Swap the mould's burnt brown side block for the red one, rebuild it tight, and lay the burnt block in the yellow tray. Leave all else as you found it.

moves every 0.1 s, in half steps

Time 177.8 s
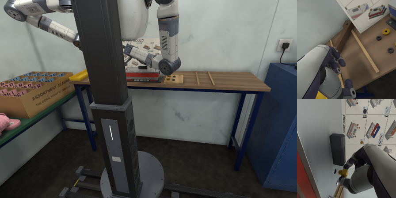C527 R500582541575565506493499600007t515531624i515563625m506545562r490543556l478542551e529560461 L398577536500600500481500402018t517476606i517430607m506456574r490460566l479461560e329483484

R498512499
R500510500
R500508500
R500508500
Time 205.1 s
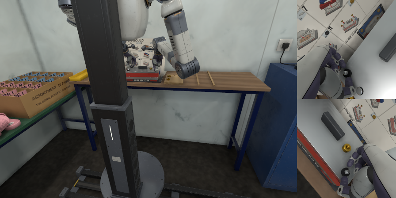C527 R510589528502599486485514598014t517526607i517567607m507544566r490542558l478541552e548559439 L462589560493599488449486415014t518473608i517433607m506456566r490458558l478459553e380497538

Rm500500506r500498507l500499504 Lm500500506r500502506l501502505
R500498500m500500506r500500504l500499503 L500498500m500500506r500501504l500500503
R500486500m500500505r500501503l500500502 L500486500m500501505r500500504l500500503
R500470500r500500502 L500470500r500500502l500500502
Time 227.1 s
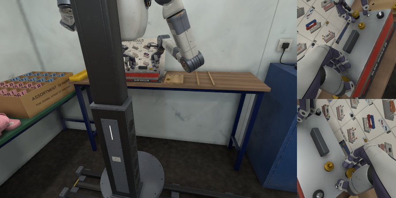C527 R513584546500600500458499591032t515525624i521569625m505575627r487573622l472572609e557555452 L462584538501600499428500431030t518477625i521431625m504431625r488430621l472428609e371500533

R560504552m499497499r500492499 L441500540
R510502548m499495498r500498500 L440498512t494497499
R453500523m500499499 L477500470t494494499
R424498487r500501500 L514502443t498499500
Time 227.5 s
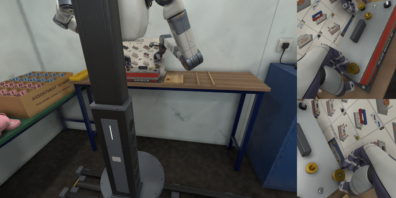C527 R514584553501600500460500592033t508520624i521569625m504569625r487569622l472572609e557554458 L454584539500600500428500430030t515475624i520429626m504431625r488430621l472428609e362496529

R425500449m500501501 L548500432t499500500e543536518
R442498430t510508500 L561500433e557536525
R502498454t505505500 L550500474t501500500e549518524
R550498491t501501500 L529500525500500500500e527494518
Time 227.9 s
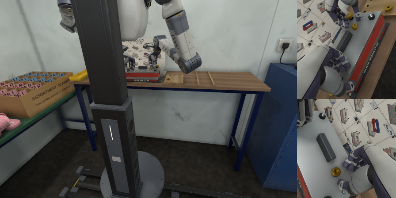C527 R506584543500600500459500591029t515525624i521569625m504570626r488572622l472572609e554556452 L464584531500600500428500431030t515476624i521431625m504431625r488429622l472428609e371502533

R558500527 L492500552500486500500
R547502547 L462500539500476500500
R526504535m500497499r499493499 L462502516500478500500
Rm500498499r500498500
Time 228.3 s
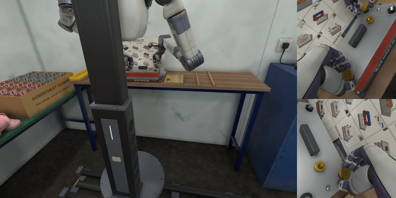C527 R514584550500600500460500591029t515524624i521569625m504570625r487569622l472572609e557554455 L459584538501600500437500422030t516476625i521431625m504431625r488430621l472428609e368501531

Rr500500499 L496498499500498500500t499500500
Rt500504500i500496500m500495500r500495500l500495500 L500500500t499495500i500505500m500505500r500504500l500505500
Rt500505500m500497500r500495500l500494500 Lt500495500i500504500m500503500r500506500l500506500
Rt501510498i500495499m500498499r500495500l500494500 Lt501489498i500505499m500503499r500506500l500506500
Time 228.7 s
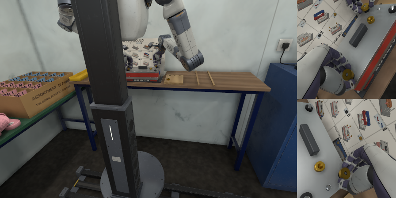C527 R514584550500600500460500592023t515527624i521566625m504566625r487565622l472567609e557554455 L459584538500600500437500422024t515473625i521435625m504434625r488435622l472433609e367501531

Rt500499500i500495500m500495500r500495500l500495500 Lt502480494i500509497m500505498r500505500l500504500
Ri500501500m500496500r500495500l500495500 Lt503472489i499513495m500507497
Rm500496500
Rt501510498i500494498m500499499r500499500l500499500 Lt503474490i499515495m501507497r500502500l501502500
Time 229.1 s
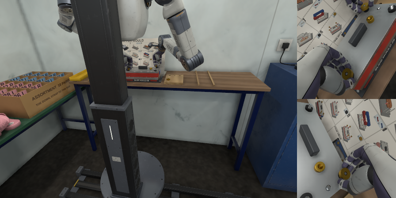C527 R513584550500600500460500592023t515526624i521566625m504563625r487559622l472561609e557554455 L458584538500600500437500422019t515470624i521435625m504436624r488439622l472436609e367501531

Rt502520494i500489497m500497498 Lm501507498
Rt501514497i500493499m500498499 L501498503500502500500l500501500
R500500500500514500500t501514496i499492498m500497499 L501498503500514500500
R499500502500530500500t501516495i499490497m500496498 L501498503500528500500
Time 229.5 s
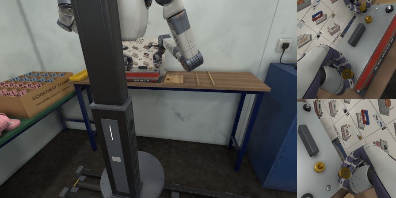C527 R514584550500600500465500594020t515529624i521565625m504563625r487560622l472562609e557554455 L458584538500600500432500426019t516470624i521435625m504436625r488440621l472438609e367501531

R499500502500538500500t502518494i499489496 L501498503500538500500
R499500502500540500500t503520494i499488496m501495498 L501498503501540498500e501462509
R499500502500540500500t505522492i499488496 L504498501501542498500
R499500502500542500500t507525491i499487496m501494498 L504500501500542500500t498475491
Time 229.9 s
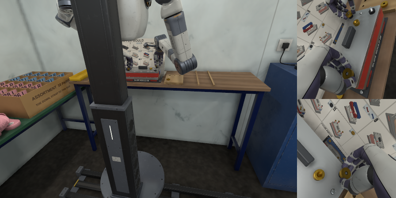C527 R513584550500600500491500600018t511530623i521563625m504564625r487560622l472562609e549558453 L458584538500600500415500447018t519469624i521436625m504436625r488440621l472438609e366494532

R501500503500542500500t508526491i499486496 L504500501500542500500
R501500503500542500500t510525491 L501500503500542500500
R501500503500542500500m500492497e463510502 L501498503500542500500
R501500503500540500500e479504510 L502498505500540500500t495477491i500512496m500507497
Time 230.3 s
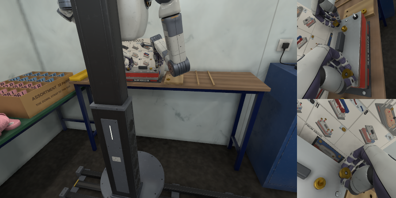C527 R513584550500600500520500598018t509530623i522563625m505564625r487560622l472562609e540561452 L458584537500600500404500473016t521468624i521437624m504436625r488440621l472438609e370485536

R501500503500526500500t513526491 L502498505500528500500
R502500501501512498500
Rt515526490 Lt492477491
hold
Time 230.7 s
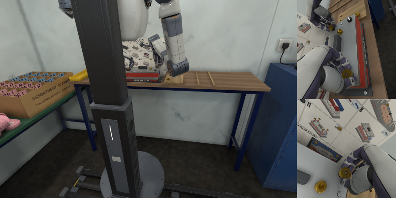C527 R514584550500600501528499596018t510530624i522563625m505564625r487560622l472562609e539561453 L458584537500600500402500481016t521468624i521437624m503437624r488440621l472438609e373481538

Lt491477491m501507497
R499500502
L499500502500500500500
Rt514525490i498485494 Lt491477490
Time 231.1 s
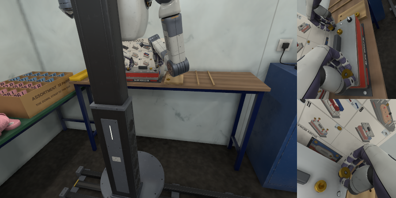C527 R514584549500600501527499596018t512530624i522564626m504564625r487560622l472562609e539561453 L458584537500600499402500480016t519468624i521437624m503436625r488440621l472438609e373481538

L501500503
Lt491478491
Rt512523491i499486495m500494497 Lt494481493i499511497
Rt505511497i500493498m500497499 Lt496491497i500505499m501504499
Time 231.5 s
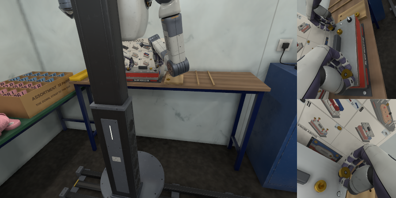C527 R514584549500600501527499596018t513530624i521564625m504563624r487560622l472562609e539561453 L458584537500600499402500480016t518468624i521438625m503436625r488440621l472438609e373481538

Rt499499500i501500500m500501500 Lt501500500i500499500m500499500
Rt499498500i500502500m500503500r500503500l500503500 Lt500502500i500497500m500497500r500497500l500497500
Rt500496500i499505500m500505500r500505500l500505500 Lt500504500i500495500m500495500r500495500l500495500
Rt502493500i499508500m500508500r500512500l500510500 Lt498508500i500492500m500493500r500488500l500489500
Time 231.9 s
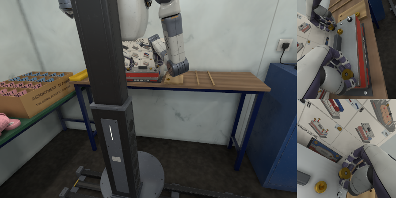C527 R513584550500600501528499596027t512526624i521568625m504568625r487564622l472566610e538561453 L458584538500600500402500481025t519472624i521433625m503432625r488436621l472434609e373481538

Rt503493500i500505500m500505500l500510500 Lt496509500i500494500m500496500
Rt502496500 Lt497505500l500494500
Rt501500500
R500492500e512496509 L500492500500494500500
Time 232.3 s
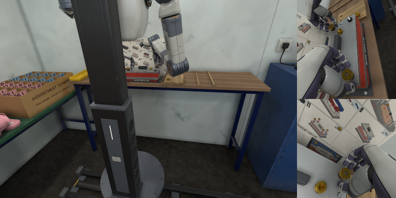C527 R513584550500600500528499596035t514521624i521572625m504571625r487572622l472574610e538561453 L458584538500600500402500481035t516479624i521429625m503428625r488428622l472426609e373481538

R500478500498496499500t501499501i500501500m500502501r500502500l500502500e521494514 L501482503500486500500
R504462495500494500500e521492514 L501472503500476500500
R507454488499492502500i500501500 L501464504500468500500t499501500i500498500m501498500r500498500l500498500
R518460473500492500500 L492464510500462500500
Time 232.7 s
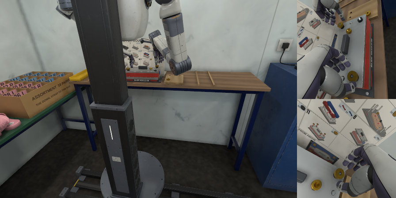C527 R514577548500600500524500597038t515520625i521573625m504573626r487574622l472576610e542560455 L459578538500600500407500464037t515479624i521428625m504427625r488427622l472425609e369482535

R532478452500492500500 L484470522500460500500r500499500
R543494439500494500500 L471480538500460500500
R545500434500494500500 L461492554500460500500
R545500435500494500500 L457502561500460500500
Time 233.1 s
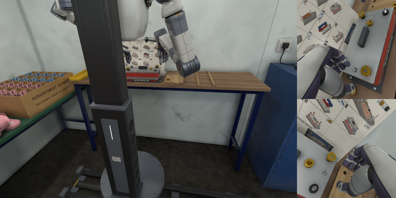C527 R523575536500600501519499598038t515520625i521573625m504573626r487574622l472576610e550559445 L452575547501600499421500439038t515480624i521427625m504427625r488426622l472424609e362484531

R544502437498494499500 L457506561500460500500e482508485
R541512440498494499500 L462518552500460500500e489516490
R540526442498494499500 L470532542502460501500e494528494
R531546456499494502500 L480550527502460501500
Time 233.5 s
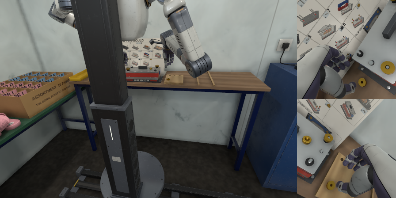C527 R531578525501600500515500599038t515520625i521573625m504573626r487574622l472576610e559554430 L445579556501600500440500420038t515480624i521427625m504427625r488426622l472424609e359487528

R520562473499494502500 L490562516500460500500
R509568488500494500500 L495572507500460500500
R503564497 L499576504500462500500
R500552500500496500500 L500566500502468501500e532556505
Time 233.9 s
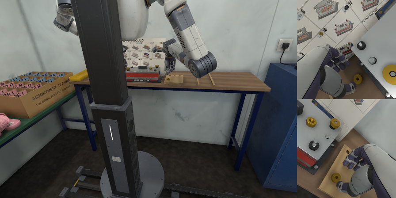C527 R533591522500600500512500599038t515520625i521573625m504573626r487574622l472576610e560552422 L444594558501600499464500407038t515480624i521427625m504427625r488426622l472424609e363500528

R498538499 L500550500502476501500
R500522500 L502528501502486501500
L501512498500494500500
hold
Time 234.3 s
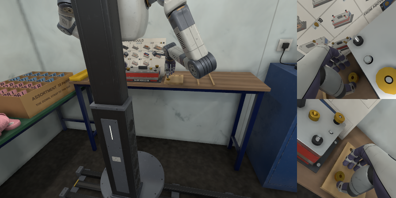C527 R532595522500600500511500599038t515520625i521573625m504573626r487574622l472576610e560552421 L444599558500600500472500404038t515480624i521427625m504427625r488426622l472424609e367506529

hold
hold
R500516500 L500516500
R500532500 L501532498
R499538497 L501538496
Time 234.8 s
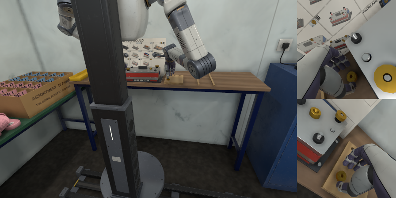C527 R532598522500600500511500599038t515520625i521573625m504573626r487574622l472576610e559553420 L444602558500600500472500404038t515480624i521427625m504427625r488426622l472424609e367508529

R500530500 L501530498
R500518500 L500518500
R500508500 L500508500
hold
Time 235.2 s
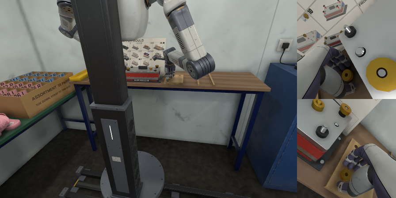C527 R532602522500600500511500599038t515520625i521573625m504573626r487574622l472576610e558553420 L444606557500600500472500404038t515480624i521427625m504427625r488426622l472424609e369510528

Rt500508500i500494500m500493500r500494500l500495500 Lt500495500i500504500m500505500r500506500l500505500
Rt500514500i500488500m500487500r500488500l500489500 Lt500488500i500510500m500511500r500512500l500512500
Ri500488500m500488500r500488500l500489500 Li500510500m500511500r500512500
Rt500506498i500498499m500498499l500492500 Lt500491500i500510500m500506500r500505500l501506500
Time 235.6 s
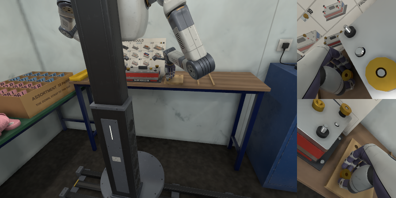C527 R532602522500600500511500599020t515528625i521563626m504564627r487564622l472567610e558553420 L444606557500600500472500404021t515471624i521435625m504435625r488437622l472434610e369510528

Rt501509497i500500499m500499498 Lt500499499i500498500m500499499l501501500
Rt501513496i500498499m500498498 Lt501494497i499498499m500500498
Rt500506498i500498499 Lt501489496i499501498m500502498
Ri499497499 Lt500491497
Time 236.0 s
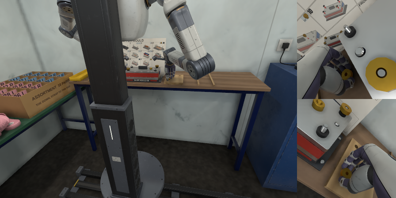C527 R532602522500600500511500599019t515531624i521564625m504566626r487561622l472563610e558553420 L444606557500600500472500404019t516468623i521435624m504433625r488437622l473435610e369510528

R500498500t500506498m500495498 L500496500t500492498i500505499m500506499r500501500l500501500
R500484500500498500500t500508498i500496499r500499500l500499500 L500484500500502500500t499497500i500503500
R500464500500494500500 L500466500500506500500i500502500e492474505
R502438501500486500500 L500440500500514500500t499494499i500502500r500501500l500501500e481454506
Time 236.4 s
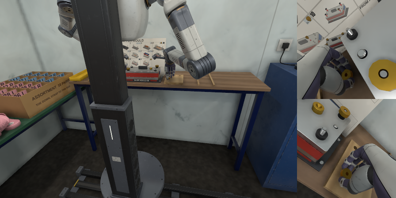C527 R532599522500600500509500600019t515530624i521563625m504566625r487560622l472562610e559552420 L444603557500600500470500404019t515470624i521437624m504434625r488438622l473436609e368508528

R500418500500478500500 L500420500500522500500t500492498i500502500r500502500l500502500e471438504
R493404502500470500500 L502402501500528500500e464426500
R479404505500466500500 L506398500500532500500e468422499
R451426512500464500500 L526408503500534500500t499492498i500502499m500506498r500501500
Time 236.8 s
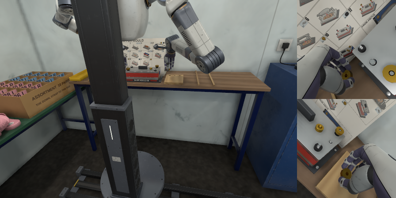C527 R531581523500600500491500600019t515530624i521563625m504566625r487560622l472562610e570547426 L445585557501600501454501411018t516469624i521438625m504434625r488440622l473438609e361495529

R423454519500464500500 L552430504498536499500
R404480523500466500500 L578460507498536499500i500502499m501507498
R406496523500468500500 L588486509500532500500t499492498i500502500m501507498
R430512517499474502500 L570510506500526500500e564498536
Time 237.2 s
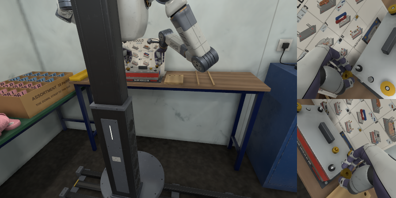C527 R514575527501600500468500595019t515530624i521563625m504566625r487560622l472562610e567550439 L458576558501600500434500425017t515469624i521439624m504434626r488441622l473438609e369487535

R461522509499482502500 L539520504500518500500t499491498
R482518502t500510497i499496499m501494498 L515516501500510500500t499490497i500502499m500508497
R494508498500496500500t500508498i499497499m501495498
R498500499 Li500503499m500509497r500501500l500501500
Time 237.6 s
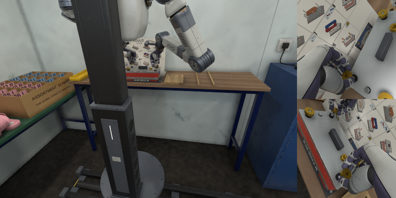C527 R508579528500600500460500591019t515531624i521563625m504566625r487560622l472562610e565551441 L464578559500600500428500431017t515468624i521439624m504434626r488441622l473438609e374488537

hold
hold
hold
R501504496 L503504497510500508500
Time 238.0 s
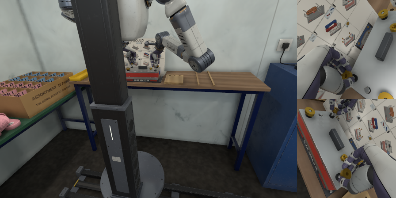C527 R508579528500600500459500591019t515530624i521563624m504566625r487560622l472562610e565551441 L464578559500600500428500431016t515468624i521440624m503434626r488441622l473439609e374488537

R500508494 L504508495517500517500
R499512496 L507510492522500521500
R501512498 L506510494522500521500
R500512500 L506510496514500514500
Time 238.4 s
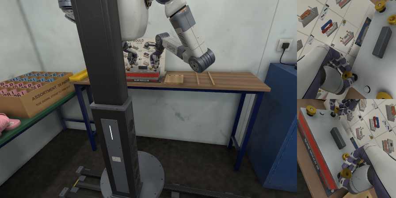C527 R508581527500600500459500591019t515530624i521563624m504566625r487560622l472562610e565551440 L464580558488598513428501431016t515468624i521440624m503434626r488441622l473439609e379491539

R500512500 L500510500t499489497m501510496
L497514501
L497516501
L497516501
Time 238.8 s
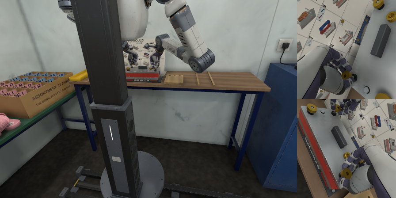C527 R508582527500600500459500591019t515531624i521563624m504566625r487560622l472562610e565552440 L465581558486598516428501431016t515468624i521441624m503435625r488441622l473439609e381492540

hold
hold
Rt500509498i500495499m500493498
Rt500510497
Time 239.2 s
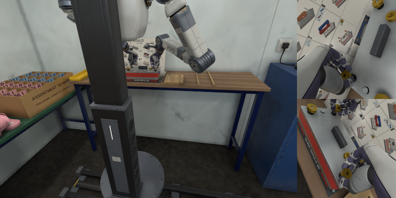C527 R508582527500600500459500591018t515531624i521563624m504566625r487560622l472562610e565552440 L465581558486598516428501431015t515468624i521441624m503435625r488441622l473439609e381492540

Rt500511497i500494499m500492498 L496506501
Rt500509498i500495499m500493498 L496498501e501488503
Rt500507498i500496499 L496490501e499486502
Rt500506498i500497499 L497486501
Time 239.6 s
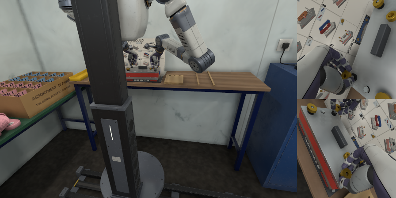C527 R508582527500600500459500591018t514531624i521563625m504566626r487560622l472562610e565552439 L464580558486598515428500431016t515468624i521441624m503434625r488441622l473439609e381491540

Rt500507498 L500484500
Rm501494498
Rt500508498
Rt500510498i500496499m501493498 Lt498488497i500500501
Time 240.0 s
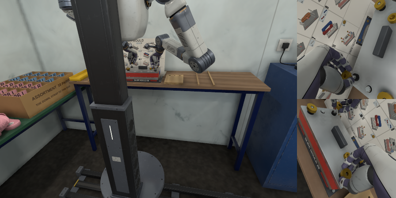C527 R508582527500600500459500591019t514531624i521563625m504566626r487560622l472562610e565552440 L464578558486598515428500431016t515468624i521441624m503434625r488441622l473439609e381490540

Rt500511497i500495498m500493497
L500500500501500498500
Rt500509497i499496499 L498502499498500489500
Rt500511497i499495499m500492497 L497506497495500479500
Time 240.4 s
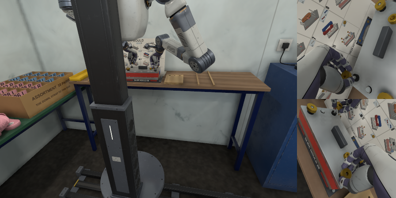C527 R508582527500600500459500591018t515531624i521563624m504566625r487560622l472562610e565552439 L464579558488598515428502431016t515468624i521441625m503434625r488441622l473439609e379490540

L495508496496500482500
hold
hold
hold
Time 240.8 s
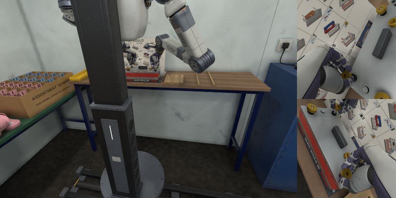C527 R508582527500600500459500591018t514531624i521563625m504566625r487560622l472562610e565552439 L464580558497599513428507431016t515468624i521441625m503434625r488441622l473439609e375493537

hold
hold
L501502498
L503506499
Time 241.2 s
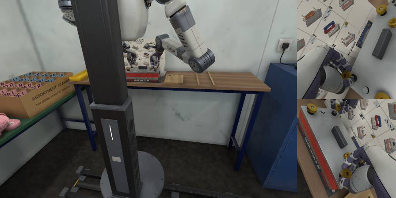C527 R508582527500600500459500591018t514531624i521563625m504566625r487560622l472562610e565552440 L464580558496599513428507431016t515468624i521441625m503434625r488441622l473439609e375493537

L503508499
L501510498
L501510498
L500510500
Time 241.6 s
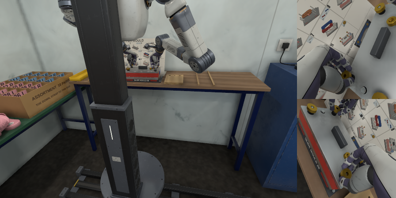C527 R508582527500600500459500591018t514531624i521563625m504566625r487560622l472562610e565552440 L464582558496599513428507431016t515468624i521441625m503434625r488441622l473439609e375495537

hold
L500502500
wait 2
Rt500505499i500498500m500496499 Lt499494498m501505498
Rt499500500i500499500m500499500 Lt500501500m500501500
Rt500498500i500502500m500502500r500502500l500502500 Lt500502500i500498500m500498500r500498500l500498500
Rt500496500i500504500m500504500r500505500l500505500 Lt500504500i500495500m500496500r500495500l500495500
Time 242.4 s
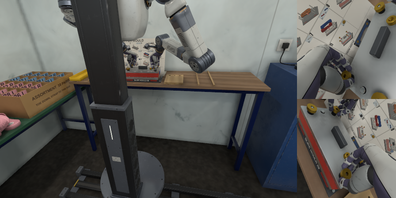C527 R508582527500600500459500591022t514529624i521565625m503568626r487561622l472563610e565552440 L464582558496599513428507431019t515470624i521440625m503432626r488440622l473438609e375495537

Rt500492500i500507500m500506500r500512500l499512500 Lt500509500i500489501m500492500r500488500l499487500
Ri500506500m500504500r500510500l500510500 Lr500489500l500490500
Rt501496500m501501500 Lt500505500m501499500l500493500
Lt500501500i500498500
